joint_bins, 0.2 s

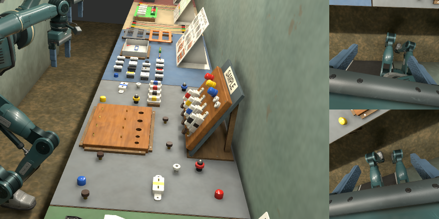R joints 123 22 -94 92 -59 97 -110, 412 -55 1035, 0 0 -100, 0 -100 0, 110. L joints -14 139 47 100 142 -100 42, 346 231 1129, 0 0 -100, 0 -100 0, 110. Torso joints 260. Base. Camera 1083 -1388 1595, -15 87 -46, 97 21 8

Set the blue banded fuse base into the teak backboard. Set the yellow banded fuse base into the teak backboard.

128 128 128 128 128 128 128 255 128 128 128 128 128 128 128 255 128 166 113 130
